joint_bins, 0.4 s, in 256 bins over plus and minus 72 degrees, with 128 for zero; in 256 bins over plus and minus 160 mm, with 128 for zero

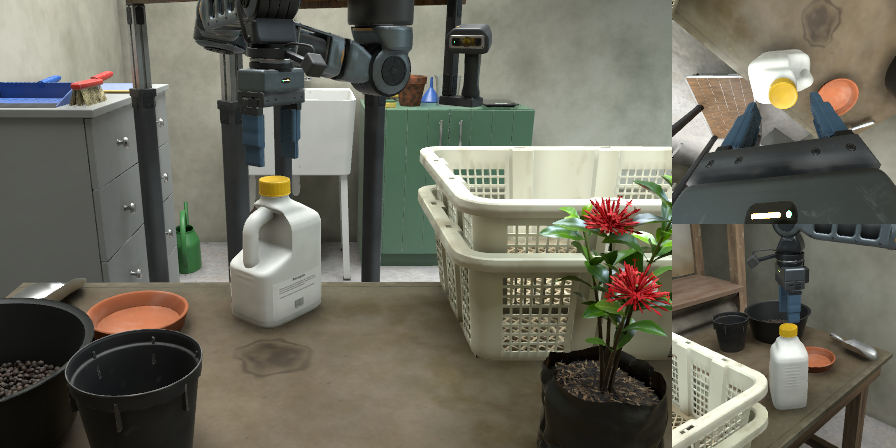R joints 106 103 -86 86 102 -94 150, 559 -544 969, 0 -1 -100, 18 -98 1, 70. Torso joints 180. Camera 1245 -1125 1142, -66 69 -30, 72 69 1

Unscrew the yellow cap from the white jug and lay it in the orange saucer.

130 124 124 133 125 134 130 163 128
